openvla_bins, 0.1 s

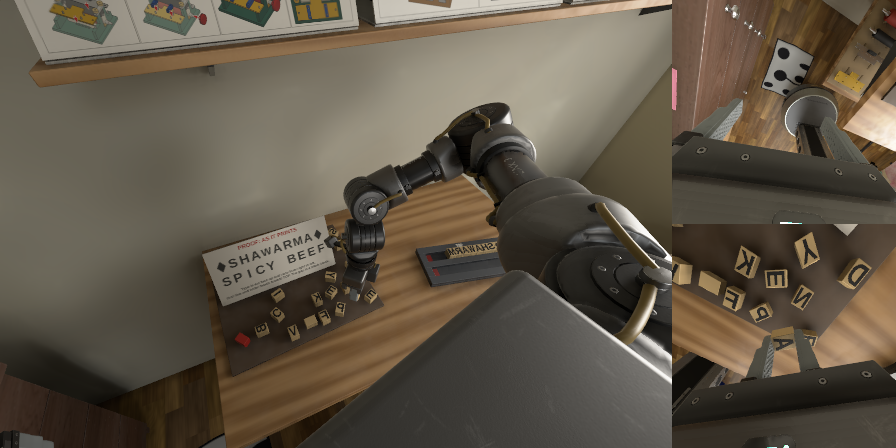R 53 172 742, -3 72 69, 37 -64 67, 29. L -483 361 402, 0 68 73, 82 -42 39, 110. Base. Head -35 47. Camera 744, 0 -68 -73

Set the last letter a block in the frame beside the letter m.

147 120 136 126 121 122 44 128 128 128 128 128 128 255 128 128 128 128 128
